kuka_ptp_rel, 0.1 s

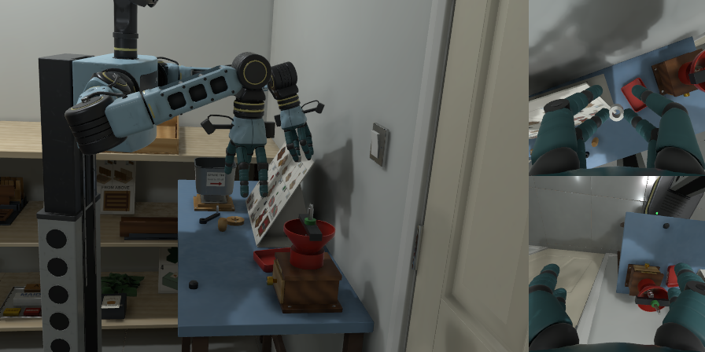R joints 63 80 -42 100 -91 112 90, 419 -447 335, 0 0 -100, -30 95 0, 112, tips 19 -79 123, 19 79 123, -19 79 123, -19 -79 123. L joints 89 17 -80 88 -109 91 -31, 545 7 297, 33 -4 -94, -16 -99 -1, 37, tips 19 27 131, 19 -26 131, -19 -17 130, -19 16 130. Torso joints 766. Base. Camera 491 -1544 653, -3 96 -27, 100 5 6

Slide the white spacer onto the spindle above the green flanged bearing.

R: PTP_REL {A1 0.01, A2 -0.01, A3 0.00, A4 0.05, A5 0.00, A6 0.01, A7 0.05}
L: PTP_REL {A1 -0.58, A2 0.07, A3 -0.43, A4 0.02, A5 -0.38, A6 -0.79, A7 -0.41}
L: GRIP(37.2)
